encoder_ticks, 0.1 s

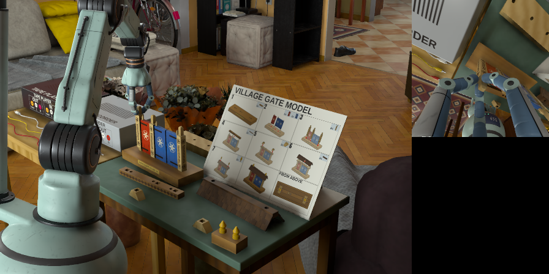R joints -26 24 88 -6 59 130, 464 231 173, 0 0 -100, -19 -98 0, 10, tips 0 -13 146, 12 5 146, -12 5 146. Torso joints 210. Base. Camera -877 -978 812, 76 53 -38, 57 -82 -1
1747,2318,3046,1985,2725,3524,10,0,-13,146,12,5,146,-12,5,146,210,0,0,2048

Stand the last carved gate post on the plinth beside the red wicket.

1748,2328,3056,1985,2706,3524,6,0,-13,146,9,5,145,-9,5,145,210,0,0,2048
